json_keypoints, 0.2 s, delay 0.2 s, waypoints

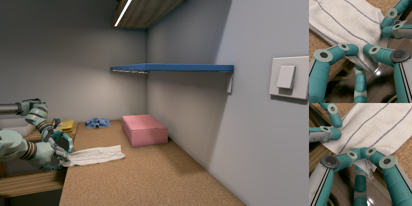R 560 -15 18, 53 63 -57, 47 -78 -42, 0, tips 0 -6 148, 6 2 149, -9 5 149. L 558 59 19, 62 -53 -57, -35 -84 41, 9, tips 0 13 145, 11 -6 145, -10 -6 145. Base. Camera 750 -814 385, 23 96 -17, 97 -23 1
{"right": {"points": [496.8, -89.9, 86.9, 555.6, -6.8, 22.6, 565.1, -22.3, 14.3], "thumb": [0.0, -6.5, 147.8], "index": [5.7, 2.1, 148.6], "middle": [-9.2, 5.2, 149.1]}, "left": {"points": [483.0, 122.6, 87.6, 552.8, 46.6, 24.6, 562.7, 70.8, 12.9], "thumb": [0.0, 13.1, 145.5], "index": [10.7, -6.2, 145.2], "middle": [-9.9, -5.8, 145.2]}, "base": [0.0, 0.0, 0.000]}

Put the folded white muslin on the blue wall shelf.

{"right": {"points": [497.0, -89.3, 86.5, 547.0, 8.2, 29.9, 574.1, -36.3, 6.1], "thumb": [0.0, 19.6, 129.8], "index": [-26.3, -15.7, 119.7], "middle": [25.8, -14.7, 120.1]}, "left": {"points": [483.2, 123.0, 88.1, 553.5, 51.0, 22.0, 560.3, 67.9, 13.9], "thumb": [0.0, 5.2, 146.7], "index": [5.1, -2.9, 146.5], "middle": [-4.8, -3.0, 146.3]}, "base": [0.3, 0.1, 0.000]}
